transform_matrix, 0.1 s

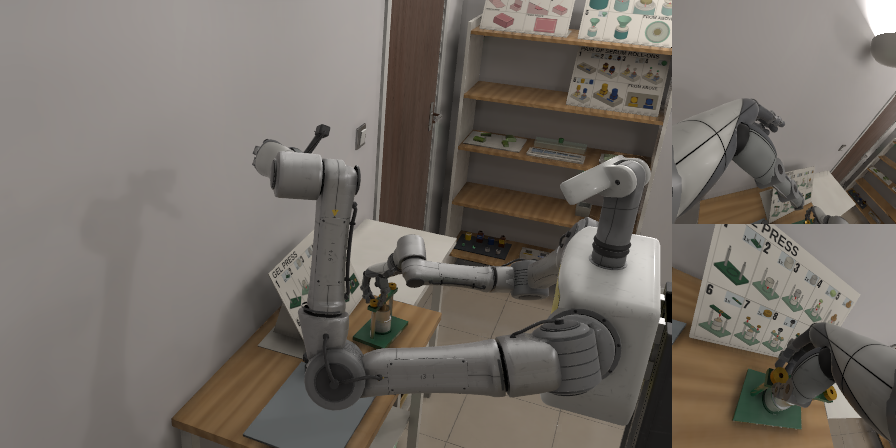R 645 -404 151, 0 1 -100, 92 -39 -1, 21, tips 15 31 134, 26 69 135, 7 68 134, -11 45 61. L 651 108 767, -4 -89 -45, -98 13 -15, 104, tips 9 10 133, 25 -112 135, 7 -113 135, -11 -113 131. Base. Camera 101 1242 1252, 34 -83 -44, -92 -39 3
right matrix: 0.394 0.919 -0.002 0.645 0.919 -0.394 0.014 -0.404 0.012 -0.007 -1.000 0.151; gripper: 0.021; thumb: 0.015 0.031 0.134; index: 0.026 0.069 0.135; middle: 0.007 0.068 0.134; ring: -0.011 0.045 0.061
left matrix: -0.195 -0.980 -0.044 0.651 -0.435 0.127 -0.891 0.108 0.879 -0.155 -0.451 0.767; gripper: 0.104; thumb: 0.009 0.010 0.133; index: 0.025 -0.112 0.135; middle: 0.007 -0.113 0.135; ring: -0.011 -0.113 0.131
base: 0.000 0.000 0.000

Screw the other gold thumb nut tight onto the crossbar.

right matrix: 0.790 0.613 -0.002 0.646 0.613 -0.790 0.002 -0.403 0.000 -0.003 -1.000 0.151; gripper: 0.007; thumb: 0.015 0.041 0.131; index: 0.024 0.062 0.133; middle: 0.007 0.065 0.133; ring: -0.011 0.047 0.061
left matrix: -0.195 -0.980 -0.044 0.651 -0.433 0.126 -0.892 0.109 0.880 -0.155 -0.449 0.767
